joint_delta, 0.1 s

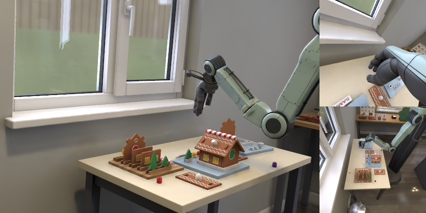R joints 30 15 116 -32 -100 48, 496 -349 194, 12 -8 -99, 0 -100 8, 20, tips 20 37 149, 31 76 150, 8 76 150, -13 49 79. Torso joints 688. Base. Camera 524 1464 501, 8 -98 -17, -99 -9 8

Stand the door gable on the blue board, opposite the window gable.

R474479528550533482495t500501499i500497499m500498499r500500500 B500500500
